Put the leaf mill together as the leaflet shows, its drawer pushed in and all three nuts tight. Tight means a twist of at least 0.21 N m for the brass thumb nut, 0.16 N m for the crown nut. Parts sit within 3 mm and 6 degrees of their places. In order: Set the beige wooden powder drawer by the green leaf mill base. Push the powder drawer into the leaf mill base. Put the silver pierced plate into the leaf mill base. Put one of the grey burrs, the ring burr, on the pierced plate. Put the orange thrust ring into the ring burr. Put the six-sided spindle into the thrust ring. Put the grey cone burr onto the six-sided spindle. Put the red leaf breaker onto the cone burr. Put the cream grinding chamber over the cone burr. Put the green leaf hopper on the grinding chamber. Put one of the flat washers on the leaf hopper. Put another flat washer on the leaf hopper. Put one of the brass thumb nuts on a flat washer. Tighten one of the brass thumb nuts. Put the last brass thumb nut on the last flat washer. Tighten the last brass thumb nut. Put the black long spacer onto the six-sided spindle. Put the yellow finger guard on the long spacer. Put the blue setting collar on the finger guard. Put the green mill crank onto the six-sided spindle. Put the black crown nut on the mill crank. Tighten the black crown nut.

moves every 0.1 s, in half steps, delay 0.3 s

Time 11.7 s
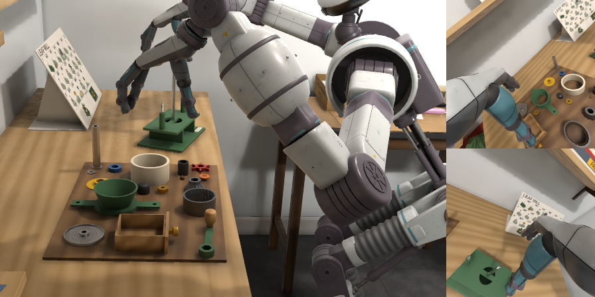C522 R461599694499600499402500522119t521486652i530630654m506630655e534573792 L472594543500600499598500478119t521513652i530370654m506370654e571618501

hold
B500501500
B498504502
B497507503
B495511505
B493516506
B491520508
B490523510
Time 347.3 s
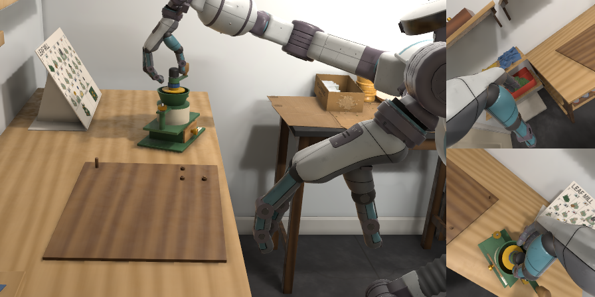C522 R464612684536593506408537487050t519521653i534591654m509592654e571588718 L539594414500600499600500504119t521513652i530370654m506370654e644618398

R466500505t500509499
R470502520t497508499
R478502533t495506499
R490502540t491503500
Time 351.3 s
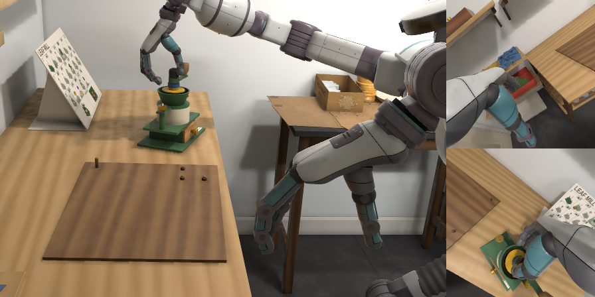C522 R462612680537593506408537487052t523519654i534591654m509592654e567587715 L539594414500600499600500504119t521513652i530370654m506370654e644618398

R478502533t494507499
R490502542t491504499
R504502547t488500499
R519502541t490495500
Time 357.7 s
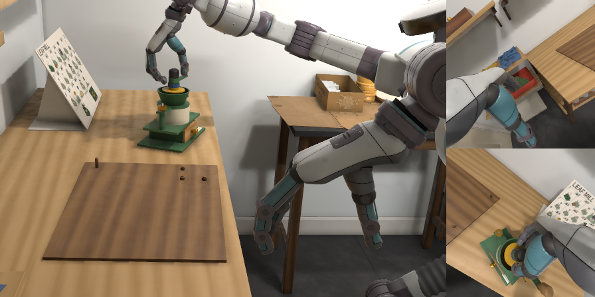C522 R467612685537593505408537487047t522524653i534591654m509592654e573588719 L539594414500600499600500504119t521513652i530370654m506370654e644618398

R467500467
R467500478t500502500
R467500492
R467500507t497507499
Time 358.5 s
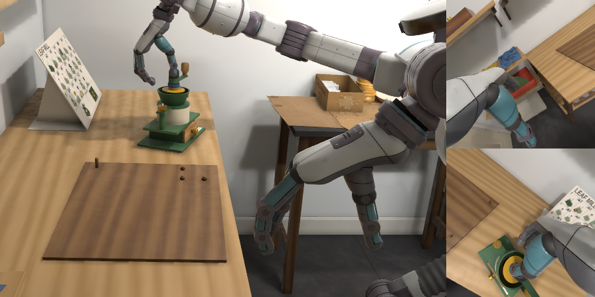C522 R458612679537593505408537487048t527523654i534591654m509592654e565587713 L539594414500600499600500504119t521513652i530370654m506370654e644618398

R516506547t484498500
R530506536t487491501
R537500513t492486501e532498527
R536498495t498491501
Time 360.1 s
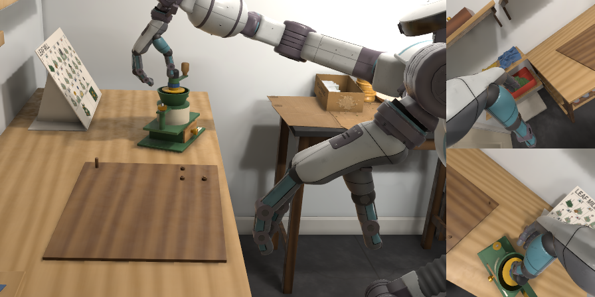C522 R456613679537593505408537487043t524528653i534591654m509592654e564587712 L539594414500600499600500504119t521513652i530370654m506370654e644618398

R531498548
R548500527
R549500500
R540500479
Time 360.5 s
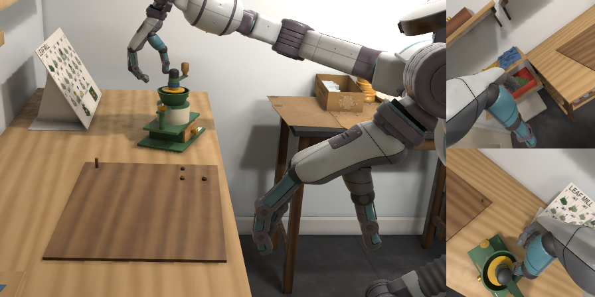C522 R453612689537593505408537487046t522525653i534591654m509592654e562586710 L538594414500600499600500504119t521513652i530370654m506370654e644618398

R528500466
R518500464
R506500461
R494500462t504504499
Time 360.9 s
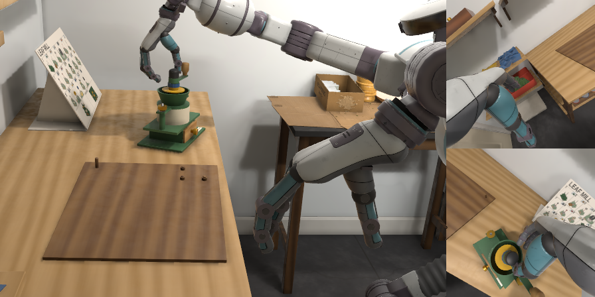C522 R462612689536593505408537487047t519524653i534591654m509592654e570587717 L539594414500600499600500504119t521513652i530370654m506370654e644618398

R482500463
R472500470t502507499
R461500483
R456500497t499507500e463488470
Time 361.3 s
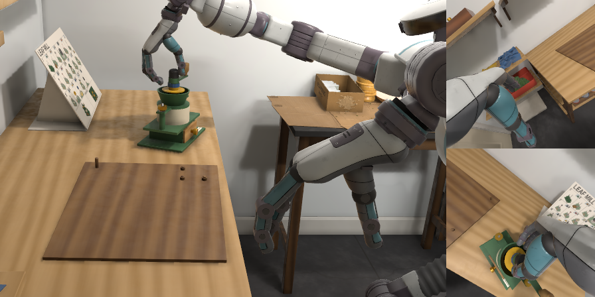C522 R464612682536593505408537487051t521520653i534591654m509592654e570588717 L539594414500600499600500504119t521513652i530370654m506370654e644618398

R455502518e468486473
R460500535t498501500
R479500553t498498500
R503500557t499497500
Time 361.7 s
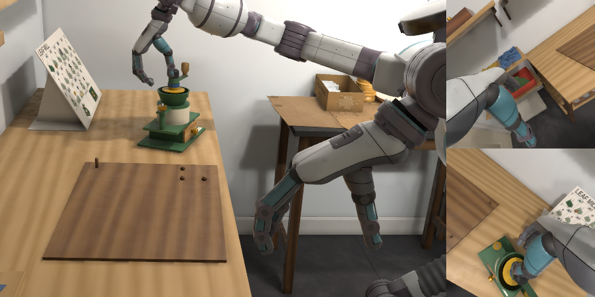C522 R456612679537593505408538487044t523527653i534591654m509592654e564587712 L539594414500600499600500504119t521513652i530370654m506370654e644618398

R531500548t499497500
R548500527
R549500499
R541500477
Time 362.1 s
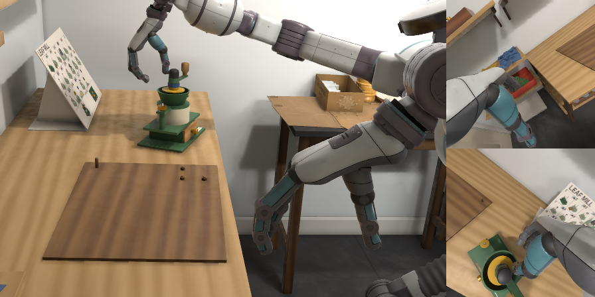C522 R453613689537593505408537487045t522526653i534591654m509592654e562586710 L538594414500600499600500504119t521513652i530370654m506370654e644618398

R537500468
R536500470e525498518
R524500479t503501500
hold
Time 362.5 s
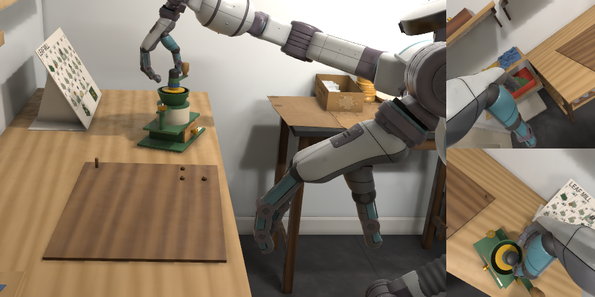C522 R463613688536593506408537487047t519524653i534591654m509592654e570588717 L539594414500600499600500504119t521513652i530370654m506370654e644618398

R500502500499500498500
hold
hold
hold
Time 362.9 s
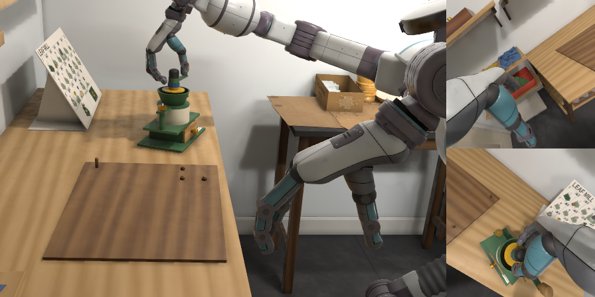C522 R467612685536593506408537487047t521524653i534591654m509592654e573588719 L539594414500600499600500504119t521513652i530370654m506370654e644618398

R506494498493472512500t500501500i500499500m500499500
R510490499486442524500t500504500i500496500m500496500
R514488505481426532500
R512488507480426534500t500504500i500497500m500496500
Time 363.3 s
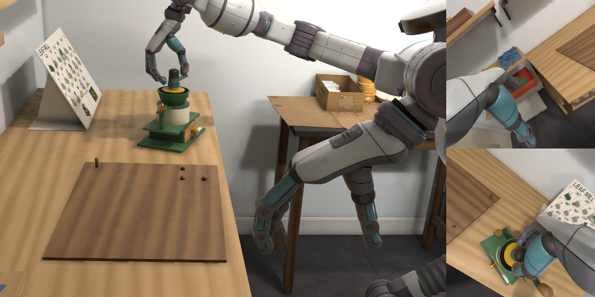C522 R467613685537593506408537486046t522524653i534591654m509592654e573588719 L539594414500600499600500504119t521513652i530370654m506370654e644618398

R512490505478426533500t500505500i500498500e541520524
R511492503479432530500t500499500i500500501m500499500e529518517
R507496502487456520500t500502500i500497500m500497500e517510510
R502498501494482508500t500503500i500495500m500496500
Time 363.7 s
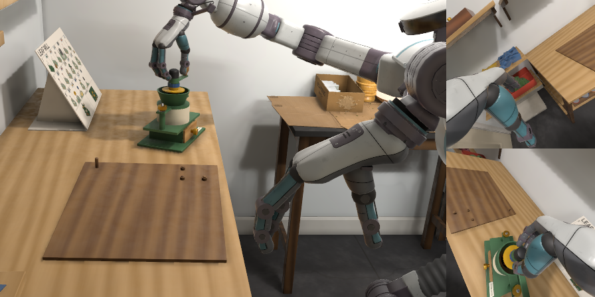C522 R468610686512599507422513439038t522529653i534587654m509587654e581592724 L539594414500600499600500504119t521513652i530370654m506370654e644618398

R500500500498496501500i500494500m500496500
Rt500504500i500495500m500496500
Rt499503500i500495500m500495500
Rt499503500i500494500
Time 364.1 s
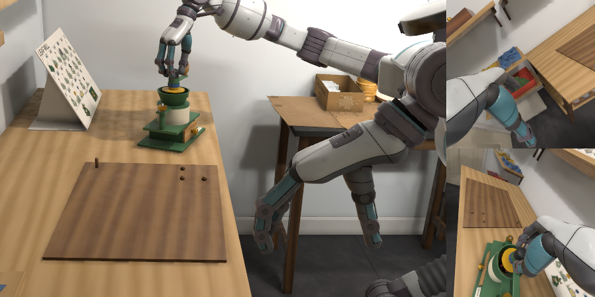C522 R469610686499600501440500420032t522531653i534583655m509584654e585594727 L539594414500600499600500504119t521513652i530370654m506370654e644618398

R501500502t500503500i500500499m500501500
Rt501505499i499497499m500497499
Rt502516495i498491497m500491496
Rt502520494i498488497m500488496
Rt502520493i498488496m500488495
R501500502500504500500t502523493i498487496m499487495
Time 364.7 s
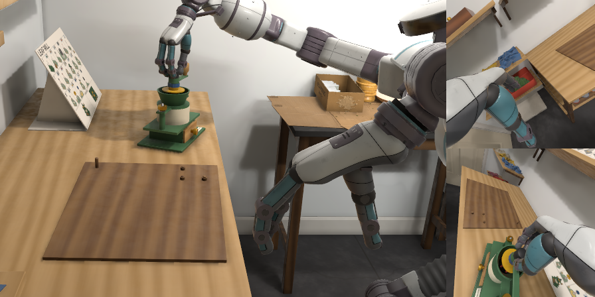C522 R469610685500600500440500420024t522536653i534580655m509582655e584594727 L539594414500600499600500504119t521513652i530370654m506370654e644618398

R501500502500528500500t502526491i498486495m499485494
R501500502500552500500t502527491i498485495
R501500502500568500500
R501500504500570500500
R499500504501562502500
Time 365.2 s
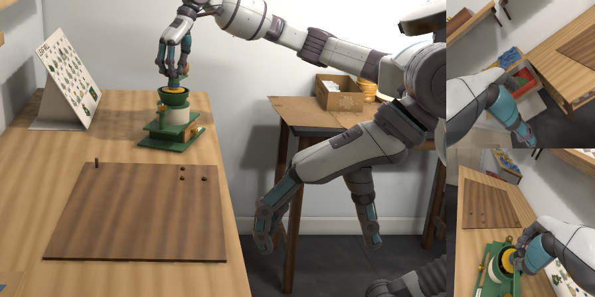C522 R469610685500600500435500424021t522537652i534578654m509580654e586594727 L539594414500600499600500504119t521513652i530370654m506370654e644618398

R499500504501552502500t507527491i497488496m499483494
R500500506501544502500
R500500506500540500500e509490504
R500500508500538500500
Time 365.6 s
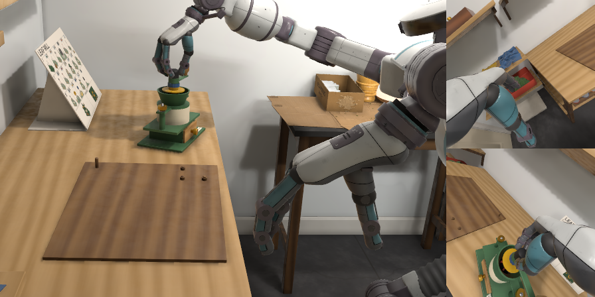C522 R469610685500600500409500459021t518538652i534576654m509581654e592594731 L539594414500600499600500504119t521513652i530370654m506370654e644618398

R502500508502536499500t509527491m499482493
R502500508502536499500
R502500506500536500500
R502500506500536500500
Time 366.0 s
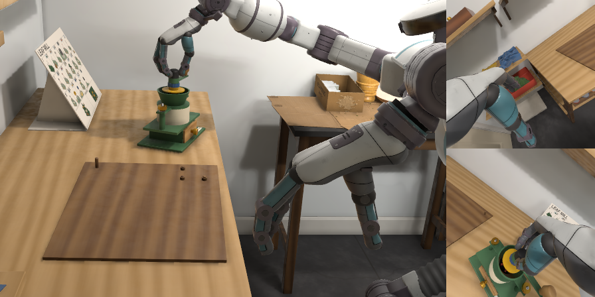C522 R468610684500600500401500485021t518538652i534576654m509582655e594592731 L539594414500600499600500504119t521513652i530370654m506370654e644618398

R503500505502536499500t511526491i497487496
R503500505502538499500
R503500505502538499500t514526491m498482492
R503500505502538499500
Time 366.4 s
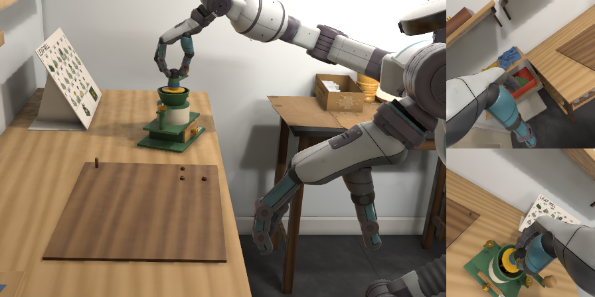C522 R468610685499600500400500508020t516539652i534577654m510581655e593592731 L538594414500600499600500504119t521513652i530370654m506370654e644618398

R504500507502536499500t516526491
R504500507502526499500t518526491
Rt515529490i497486496m498477491
Rt507527491
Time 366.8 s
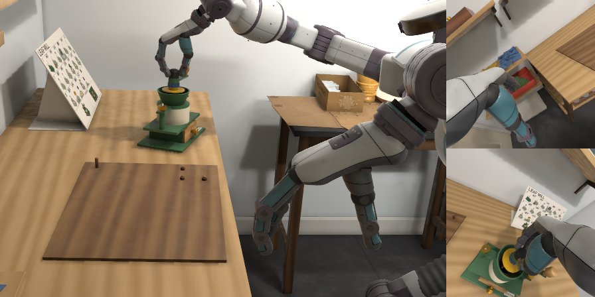C522 R468610684499600500405499530019t514539652i535575654m509582655e590592730 L538594414500600499600500504119t521513652i530370654m506370654e644618398

hold
Rt495524491i497487495m500480493
Rt495511496i499494498m500490497
R509500512499504498500t499499500i500501500m500501500
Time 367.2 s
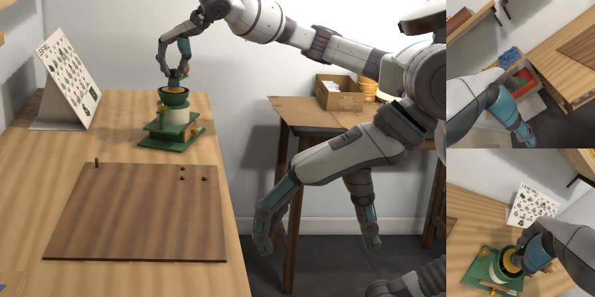C522 R468610684499600501408499539013t531544651i534573654m508582655e588592729 L538594414500600499600500504119t521513652i530370654m506370654e644618398

Rt499498500i500501500
Ri500501500
Rt498498500m500499499
Ri499500499m500499499
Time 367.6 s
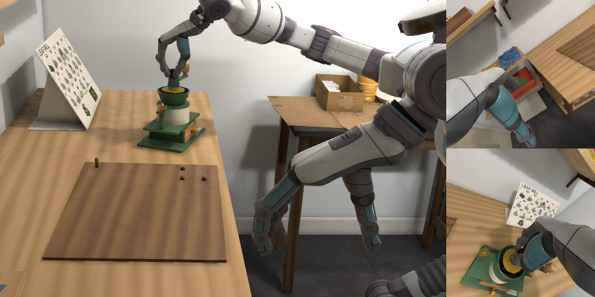C522 R468610684499600500408499540014t533545651i535574654m509584656e588592729 L538594414500600499600500504119t521513652i530370654m506370654e644618398

Rt498494500i499503499m499503499
Rt493488502i500510500m500505499
Rt490485502i499511500m500505499
Rt490489501i498509499m501502499
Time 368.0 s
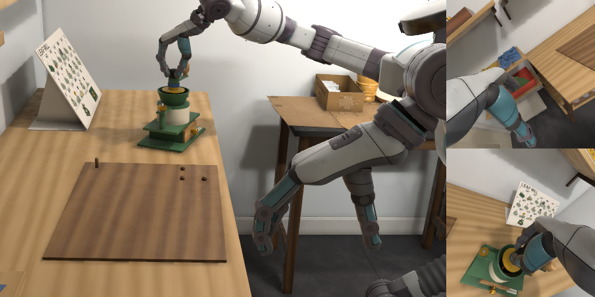C522 R468610684500600500408499540019t532542651i536577654m509586655e589592729 L538594414500600499600500504119t521513652i530370654m506370654e644618398

Rt495496500i497504500m501498500
Rt499501500i499499500m500497500
Ri500497501m500497500
Rm500498500
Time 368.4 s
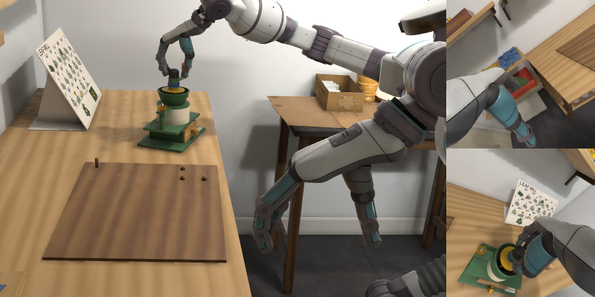C522 R469610686500600500409500541042t522528653i534589654m509590654e589592729 L539594414500600499600500504119t521513652i530370654m506370654e644618399

hold
hold
hold
R500472500t500496500i500504500m500504500e498484499
R501442502t500492500i500507500m500507500
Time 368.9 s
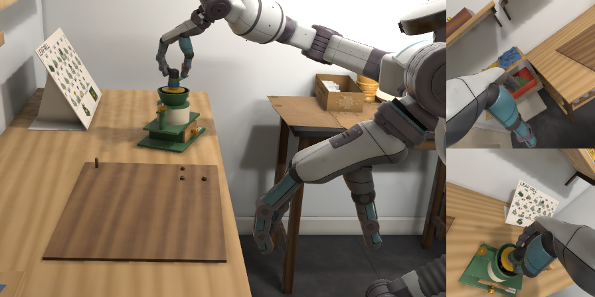C522 R469610685500600500409500541037t522529653i534587655m509587654e589592729 L539594414500600499600500504119t521513652i530370654m506370654e644618398

R504412514t500490500i500510500m500510500
R511408532t500489500i500511500m500511500
R519422565t500490500i500510500m500510500
R526446592
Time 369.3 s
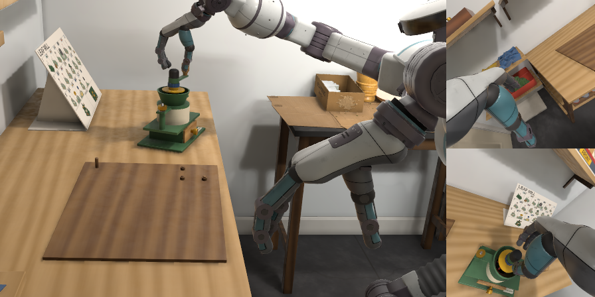C522 R469602686500600500409500541047t522524653i534592655m509592654e588590728 L539594414500600499600500504119t521513652i530370654m506370654e644618398

R531464610e550492524
R530468608e547492521
R527472588e537494515
R518478561
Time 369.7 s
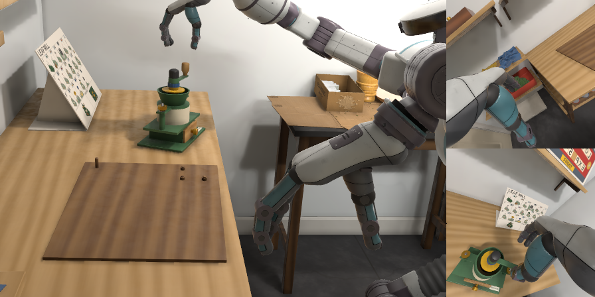C522 R473588700500600500409500541069t521514653i534603655m509603654e590587729 L539594414500600499600500504119t521513652i530370654m506370654e644618398

R509488533
hold
hold
R500502500
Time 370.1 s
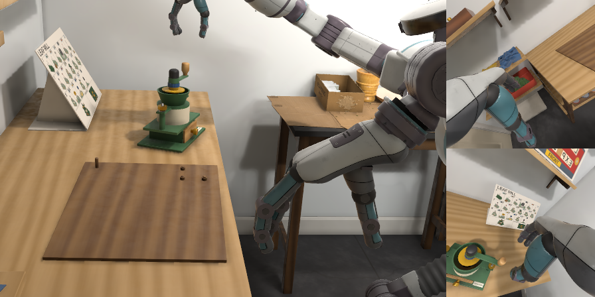C522 R478583716500600500409500541070t521513653i534603655m509603654e598585733 L539594414500600499600500504119t521513652i530370654m506370654e644618398

hold
hold
hold
hold
hold
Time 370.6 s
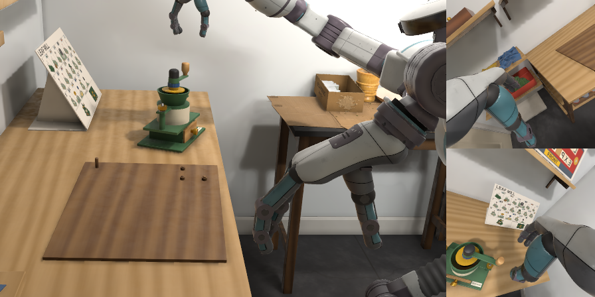C522 R478583717500600501409500541070t521513653i534603655m509603654e598585733 L539594414500600499600500504119t521513652i530370654m506370654e644618398

hold
hold
hold
hold
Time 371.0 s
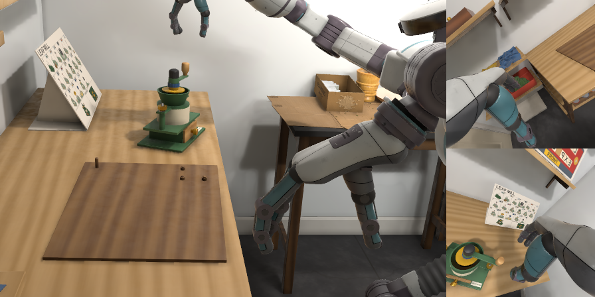C522 R478583717500600501409500541070t521513653i534603655m509603654e598585733 L539594414500600499600500504119t521513652i530370654m506370654e644618398

hold
hold
hold
hold
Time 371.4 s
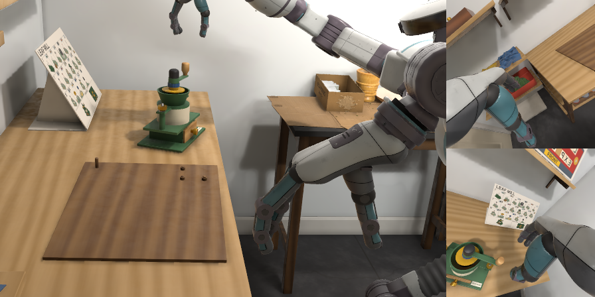C522 R478583717500600501409500541070t521513653i534603655m509603654e598585733 L539594414500600499600500504119t521513652i530370654m506370654e644618398

done
